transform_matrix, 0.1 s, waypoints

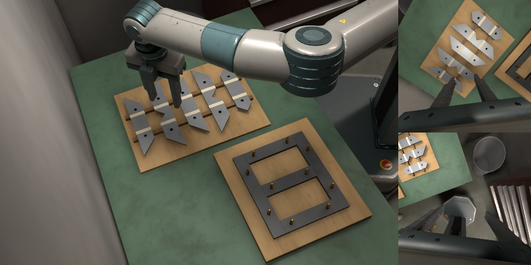R 361 -35 293, 0 0 -100, 0 -100 0, 128. L 671 435 148, -1 0 -100, -96 27 1, 58. Base. Camera 448 1058 998, 12 -52 -84, -99 -12 -7
right matrix: 1.000 0.000 -0.002 0.361 0.000 -1.000 -0.002 -0.035 -0.002 0.002 -1.000 0.293; gripper: 0.128
left matrix: -0.274 -0.962 -0.013 0.671 -0.962 0.274 -0.004 0.435 0.008 0.011 -1.000 0.148; gripper: 0.058
base: 0.000 0.000 0.000

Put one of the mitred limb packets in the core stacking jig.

right matrix: 1.000 0.000 -0.002 0.360 0.000 -1.000 -0.001 -0.035 -0.002 0.001 -1.000 0.294
left matrix: 0.250 -0.968 -0.006 0.731 -0.968 -0.250 -0.001 0.432 0.000 0.006 -1.000 0.098
base: 0.000 0.000 -0.001
